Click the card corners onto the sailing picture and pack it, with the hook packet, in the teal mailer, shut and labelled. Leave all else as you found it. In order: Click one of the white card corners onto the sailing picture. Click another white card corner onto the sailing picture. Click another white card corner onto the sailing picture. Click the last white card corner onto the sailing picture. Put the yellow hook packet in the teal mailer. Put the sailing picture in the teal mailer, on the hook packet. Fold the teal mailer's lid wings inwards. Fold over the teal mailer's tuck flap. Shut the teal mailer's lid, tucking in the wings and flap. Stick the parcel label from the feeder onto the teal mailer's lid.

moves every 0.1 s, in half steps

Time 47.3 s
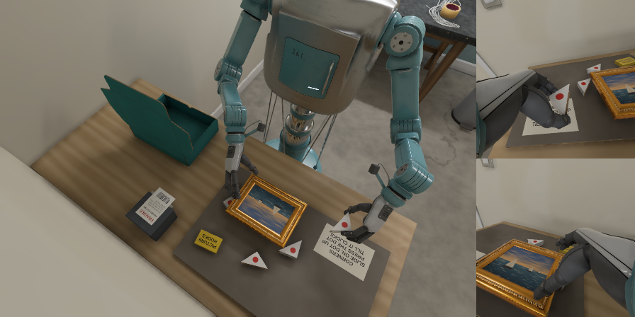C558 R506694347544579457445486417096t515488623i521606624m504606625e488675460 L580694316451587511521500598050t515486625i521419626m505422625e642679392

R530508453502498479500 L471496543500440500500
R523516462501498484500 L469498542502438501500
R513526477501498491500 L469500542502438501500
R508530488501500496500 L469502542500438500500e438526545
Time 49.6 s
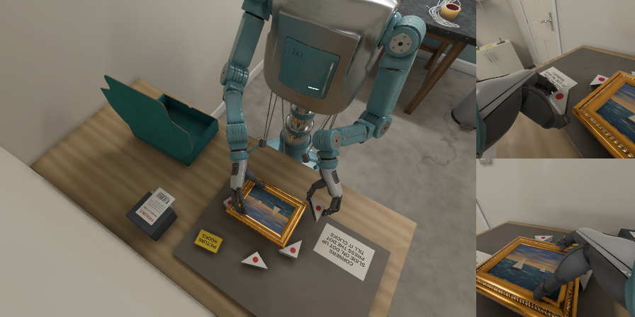C558 R511704339553574458445492417096t516488623i521606624m504606625e494673452 L565707335462587467434500575050t515486624i521419626m504422625e624690408

L493502500493498500500
L486504503486496500500
L487504505488496499500e497500505
L489502505e501498496
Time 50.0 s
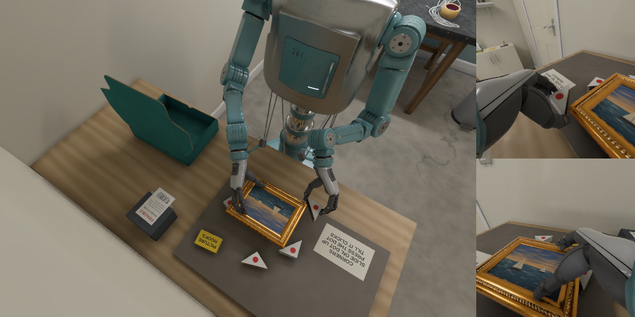C558 R511704339553574458445492417096t515488623i521606624m504606625e494673452 L562708335463584460432505573050t515486624i521419626m504422625e623690409

L494502501e500498493
R499510502 L494504501e501500496
L496504499e502498494
Le504496491
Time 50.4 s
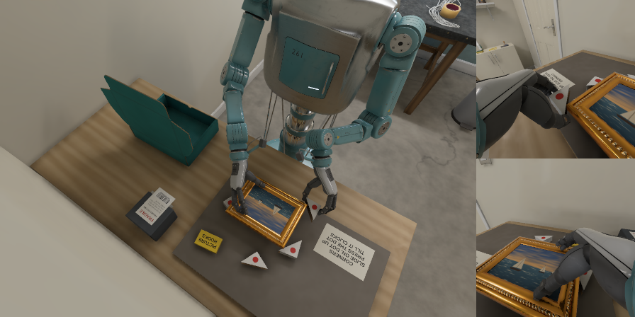C558 R511704339553574458445492417096t515488623i521606624m504606625e494673452 L562708335463584460432505573050t515486624i521419626m504422625e623690408

Rt497501500 L497502501
L494504501
L492502502
Rt497500500 L489500502
